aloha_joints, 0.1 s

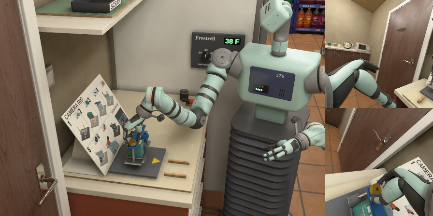R joints 52 9 30 90 17 -123 56, 580 -393 160, 0 0 -100, 75 -66 0, 14, tips 11 21 105, 14 58 105, 5 38 60. L joints 12 31 -16 135 45 -56 85, 434 88 183, 26 -86 -45, -95 -16 -25, 81, tips 13 10 103, 18 -89 104, 3 -89 105. Torso joints 280. Base. Camera 1554 294 952, -76 -43 -48, -49 87 -1
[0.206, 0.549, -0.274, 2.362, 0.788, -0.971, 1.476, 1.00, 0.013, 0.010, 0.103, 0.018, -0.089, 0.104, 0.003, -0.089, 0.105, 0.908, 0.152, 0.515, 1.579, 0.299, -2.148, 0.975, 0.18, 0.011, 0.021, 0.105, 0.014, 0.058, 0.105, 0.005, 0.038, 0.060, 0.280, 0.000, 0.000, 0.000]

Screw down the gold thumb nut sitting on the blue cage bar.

[0.206, 0.549, -0.274, 2.362, 0.788, -0.971, 1.476, 1.00, 0.013, 0.010, 0.103, 0.018, -0.089, 0.104, 0.003, -0.089, 0.105, 0.909, 0.152, 0.515, 1.578, 0.299, -2.149, 0.976, 0.19, 0.015, 0.019, 0.105, 0.012, 0.061, 0.105, 0.005, 0.038, 0.059, 0.280, 0.000, 0.000, 0.000]
